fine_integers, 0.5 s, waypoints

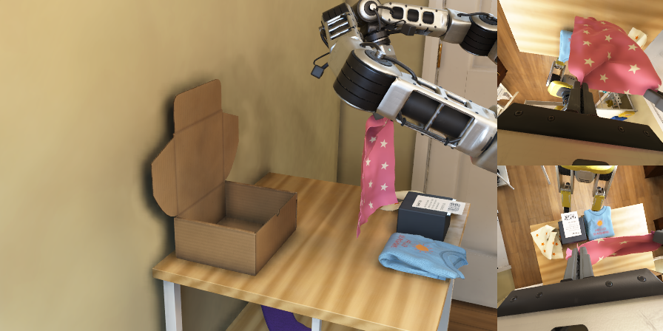R 419 2 329, -44 -1 -90, -30 94 14, 2. L 371 149 329, -37 -25 -90, 30 -94 14, 2. Base. Camera -257 1237 652, 64 -69 -34, -74 -68 0
41913,152,32931,4578,-26558,-966,250,37097,14923,32942,28506,4038,-6016,245,0,0,0

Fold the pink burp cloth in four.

42630,371,29083,4669,-27300,-1201,0,37777,15176,29012,28843,4264,-4890,66,-1,6,3
